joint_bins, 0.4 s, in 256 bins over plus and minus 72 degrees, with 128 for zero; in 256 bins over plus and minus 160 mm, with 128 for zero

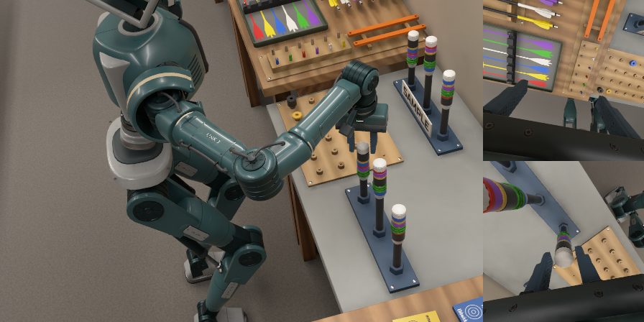R joints 94 64 -85 97 -87 98 151, 462 -350 988, 1 1 -100, -89 45 0, 37. L joints 137 38 -124 69 -57 101 -156, 507 302 1177, 0 0 -100, 0 -100 0, 110. Torso joints 363. Base. Camera 139 -1327 2049, 3 70 -72, 97 -20 -16

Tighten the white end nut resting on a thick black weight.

126 128 131 127 127 129 47 86 128 128 128 128 128 128 128 255 127 128 128 128
